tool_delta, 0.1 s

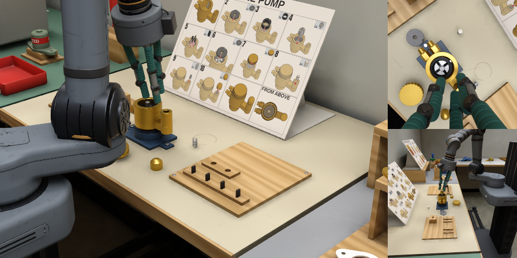R -89 512 1211, 13 97 19, 65 -23 73, 23. Camera 633, 0 44 90, 100 1 0

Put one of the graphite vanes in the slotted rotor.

R472492494485501518500
